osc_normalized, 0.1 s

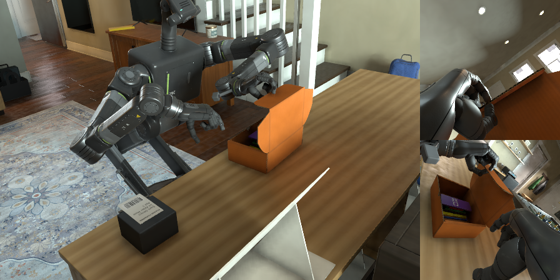R 523 -239 173, 17 29 -94, 49 80 34, 49, tips 15 3 125, 15 90 125, 6 43 74, -9 40 66, -21 39 59. L 590 17 228, 92 6 -39, -39 -3 -92, 0, tips 18 -41 105, 18 -59 108, 6 -46 66, -10 -40 60, -21 -40 54. Base. Camera 1283 -982 728, -63 61 -48, 72 69 -6

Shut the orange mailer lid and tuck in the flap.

[0.000, 0.000, 0.000, 0.000, 0.000, 0.000, -0.01, 0.000, 0.000, 0.000, 0.000, 0.000, 0.000, 0.000, 0.000, 0.000, 0.000, 0.000, 0.000, 0.000, 0.000, 0.000, 0.021, 0.000, -0.050, 0.003, -0.075, -0.001, 1.00, -0.002, -0.003, -0.006, 0.000, 0.000, 0.000, 0.000, 0.000, 0.000, 0.000, 0.000, 0.000, 0.000, 0.000, 0.000, 0.000, 0.000, 0.000]
